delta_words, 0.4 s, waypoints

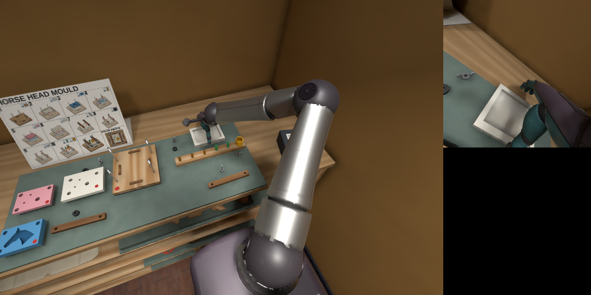R -79 698 650, -1 100 2, -33 -2 94, 96, tips 15 -25 115, 21 119 116, 4 119 117, -13 120 114, -29 116 93. Base. Camera 751, 0 78 62, 100 0 0

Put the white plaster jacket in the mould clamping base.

R down 25 tipright 1t500500500i500500499m500500500r500500500l501500500 B500500500
